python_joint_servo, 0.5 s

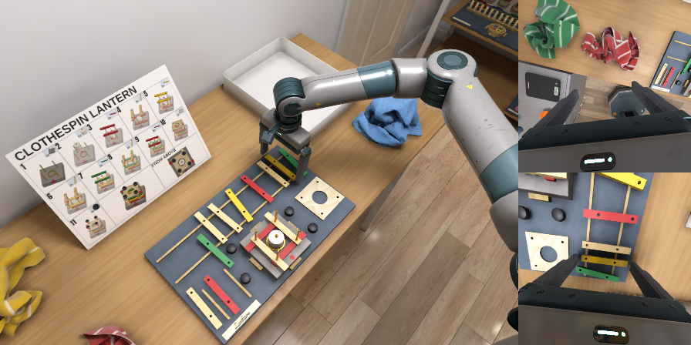R joints 88 66 -98 94 -91 80 -40, 586 -493 48, 0 0 -100, 92 -38 0, 125. L joints 111 35 -98 80 -74 98 -135, 677 244 304, 0 0 -100, 0 -100 0, 128. Torso joints 727. Base. Camera 444 99 898, 18 -52 -83, -93 -37 3
right.servo_j([1.533, 1.153, -1.715, 1.632, -1.596, 1.392, -0.693])
right.gripper.move(0.125)
left.servo_j([1.941, 0.612, -1.702, 1.404, -1.289, 1.702, -2.350])
left.gripper.move(0.128)
torso.move(0.727)
base.move(0.000, 0.000, 0.000)

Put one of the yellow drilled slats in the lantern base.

right.servo_j([1.509, 1.149, -1.718, 1.625, -1.605, 1.367, -0.695])
right.gripper.move(0.085)
